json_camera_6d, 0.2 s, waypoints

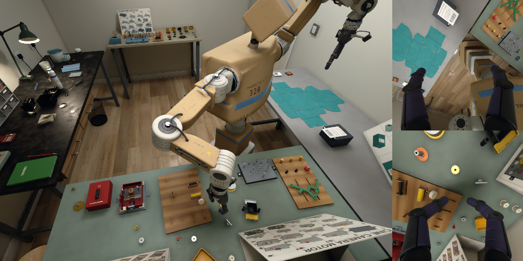R 86 315 788, 1 70 71, 57 58 -58, 36, tips 0 -26 146, 0 26 146. L 658 -336 899, 1 70 71, -68 53 -51, 126, tips 0 75 146, 0 -74 147. Base. Camera 888, -1 -70 -71
{"right": {"position": [0.086, 0.315, 0.788], "rotation": [0.822, -0.412, 0.394, 0.570, 0.582, -0.580], "gripper": 0.036, "thumb": [0.000, -0.026, 0.146], "index": [0.000, 0.026, 0.146]}, "left": {"position": [0.658, -0.336, 0.899], "rotation": [0.733, 0.482, -0.481, -0.680, 0.526, -0.511], "gripper": 0.126, "thumb": [0.000, 0.075, 0.146], "index": [0.000, -0.074, 0.147]}, "base": [0.000, 0.000, 0.000]}

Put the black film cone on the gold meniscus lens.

{"right": {"position": [0.101, 0.315, 0.788], "rotation": [0.674, -0.531, 0.513, 0.739, 0.477, -0.476], "gripper": 0.056, "thumb": [0.000, -0.036, 0.146], "index": [0.000, 0.036, 0.146]}, "left": {"position": [0.659, -0.335, 0.899], "rotation": [0.733, 0.481, -0.481, -0.680, 0.525, -0.512], "gripper": 0.126, "thumb": [0.000, 0.075, 0.146], "index": [0.000, -0.074, 0.147]}, "base": [0.000, 0.000, 0.000]}
